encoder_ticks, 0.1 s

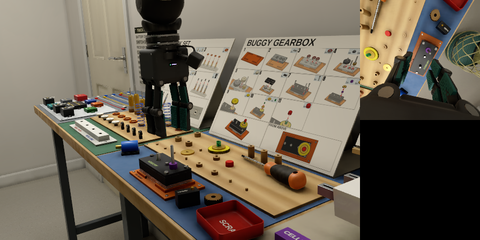R joints 112 30 55 105 -76 -63 -13, 722 -78 115, 1 1 -100, -98 21 0, 46. Torso joints 711. Camera 213 -557 291, 73 64 -24, 65 -76 -6
3321,2390,2670,3239,1181,1336,1905,46,711

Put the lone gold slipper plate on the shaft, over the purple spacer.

3282,2347,2700,3152,1192,1310,1704,46,711
